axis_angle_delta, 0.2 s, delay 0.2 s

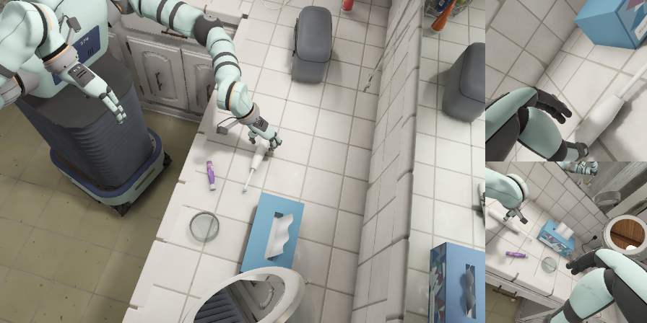R 480 -148 307, 0 0 -100, 100 0 0, 81, tips 13 -10 103, 18 89 104, 3 90 105. L 746 111 51, -2 7 -100, -97 -24 0, 40, tips 13 -13 104, 18 -66 105, 4 -66 105. Camera 968 -386 970, -23 40 -89, 82 57 4

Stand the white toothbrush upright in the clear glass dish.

right position: 0.0 0.0 0.0; rotation: -0.46 -0.89 0.01 0.1
left position: 0.0 0.1 -2.5; rotation: 0.04 -0.34 -0.94 0.2; gripper: 4.1; thumb: 0.0 0.0 0.0; index: 0.0 0.0 0.0; middle: 0.0 0.0 0.0
